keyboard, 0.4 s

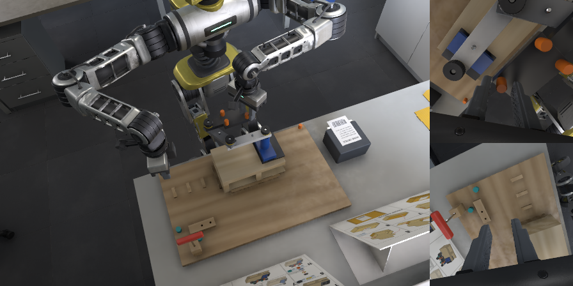R -221 807 431, 0 100 0, -15 0 99, 28. L 17 846 642, -1 100 0, -74 -1 68, 28. Base. Camera 1109, -9 84 53, 99 10 0

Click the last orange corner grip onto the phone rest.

L> d2 r20
